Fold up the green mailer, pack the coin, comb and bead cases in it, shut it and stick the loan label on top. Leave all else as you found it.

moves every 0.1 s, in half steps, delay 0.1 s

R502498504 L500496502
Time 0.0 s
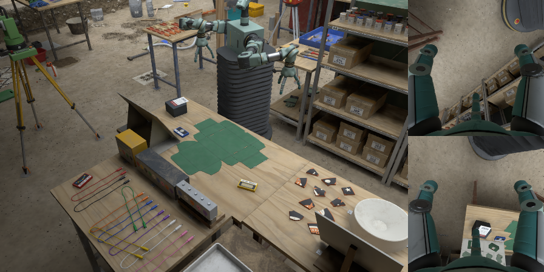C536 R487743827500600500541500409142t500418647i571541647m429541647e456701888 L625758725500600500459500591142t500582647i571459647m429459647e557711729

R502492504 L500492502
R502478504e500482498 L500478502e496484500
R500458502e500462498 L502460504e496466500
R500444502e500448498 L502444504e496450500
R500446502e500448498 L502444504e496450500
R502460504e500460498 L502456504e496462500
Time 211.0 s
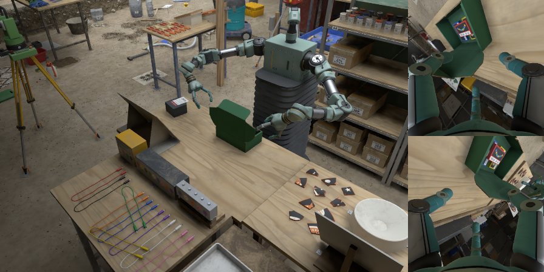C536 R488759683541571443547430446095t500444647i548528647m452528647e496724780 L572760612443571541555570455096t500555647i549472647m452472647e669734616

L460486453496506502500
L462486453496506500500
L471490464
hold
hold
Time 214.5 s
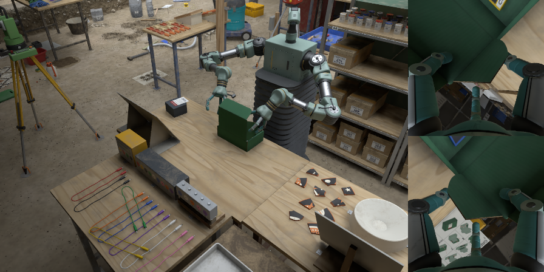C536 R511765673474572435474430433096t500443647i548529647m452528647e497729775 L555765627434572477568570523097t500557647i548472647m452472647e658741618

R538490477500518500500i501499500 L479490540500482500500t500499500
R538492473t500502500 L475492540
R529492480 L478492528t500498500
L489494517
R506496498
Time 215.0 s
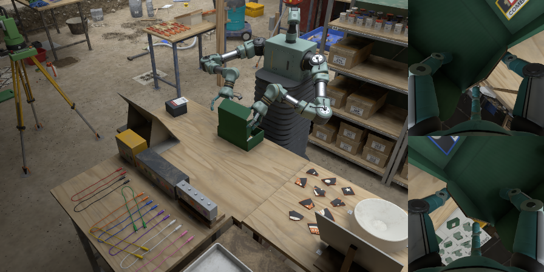C536 R517764669469572437469430435096t500443647i548528647m452528647e499729765 L551764633436572471566570528097t500557647i548471647m452472647e648742620

Rt500503500 Lt500497500
hold
hold
hold
R506496502500486500500 L500496506500514500500t500497500
R510494501498472500500e494494529 L501494510498528502500t500497499
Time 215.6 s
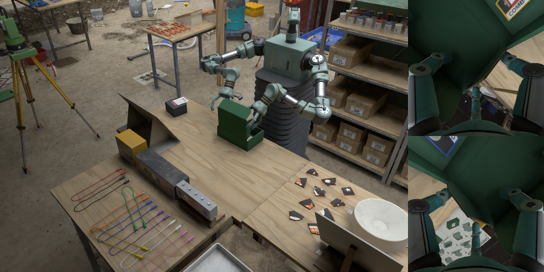C536 R517764668470572437470430435095t500444647i548528647m452528647e499729765 L551764633436572472566570528096t500556647i548471647m452472647e649742620

R514492503498458502500 L501492514498542502500
R514490503498454502500 L501492516496546502500
R516490501498454502500 L501490516496546502500
R514492501498454502500t500501499 L501492516496546502500
R514492501498454502500 L503492514498546502500
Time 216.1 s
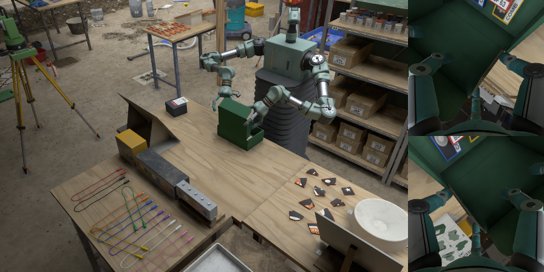C536 R520763668490571430493429430095t500444646i548528647m452528647e497727773 L551763637430571492571571504096t500555646i548471647m452472647e655741618

R514494503498452502500 L503492514498546502500t500499501
R514492505498454504500t500502500 L505492514498546502500
R514492505498454504500 L507492515496546502500
R517492507498454504500t500502501 L507492515496548502500
R515494507498454504500 L507492515496548500500e496496498
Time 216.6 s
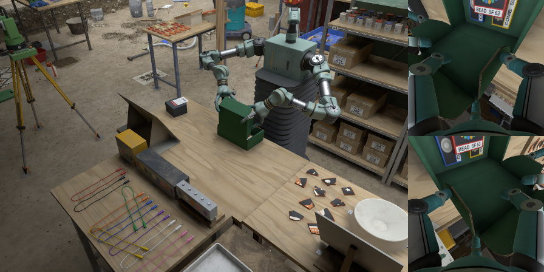C536 R523762669512570430518429432096t500443646i548528647m452528647e497725777 L552762640430570514567571480097t500557647i548471647m452472647e659739617

R517494507498452504500t500503501 L505492514496546500500e490502501
R517494507498454504500 L507494515494544502500t500497500e488502501
R521500512491464513500 L514502521487534509500
R528510522484478521500 L524512528479524518500
R534520529476488528500 L531520534474512526500
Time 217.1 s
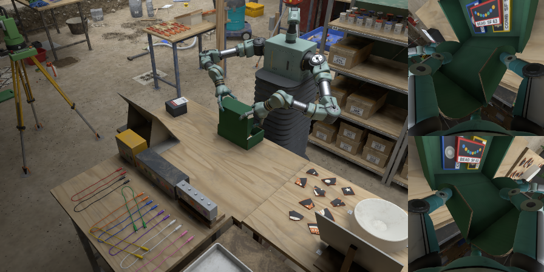C536 R527762671527569433541429443096t500444647i548528647m451528647e497726779 L554762644434569529555571457096t500556647i548471647m452472647e660740618

R536524531472494530500t500503500 L535524533470506530500
R534526529470498530500 L532526532470502532500
R530530528470498530500 L530530528470500530500
R528532526470500530500m502501500 L528532526472500530500m501500500
R526534526470500530500 L526534524472500530500
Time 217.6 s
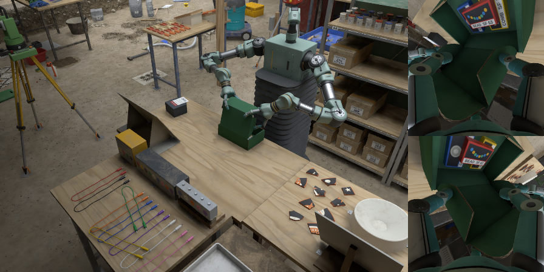C536 R533768676514559420558430459097t500444647i548528647m450528647e500737789 L560768649421558517539570440096t500555647i548471647m450472647e673751623

R524536526470500530500 L526536522472500532500
R522538526470500530500m503500500 L526538520470500532500
R518540525470500530500m504500500 L527540516470500532500m502501500
R514538523470500530500 L525538512472500528500
R509528517480500522500 L519526509482500521500t500500499
